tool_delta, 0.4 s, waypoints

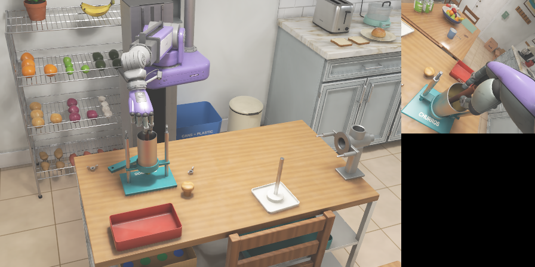R -146 805 1233, 0 100 -1, 32 -1 -95, 11, tips 15 35 122, 24 63 123, 6 58 123, -9 32 79, -18 32 71. Base. Camera 1039, 3 55 83, 100 -5 0

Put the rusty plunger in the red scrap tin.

R500500501500500500501t500498500i500496500m500500501r500500499l500500501
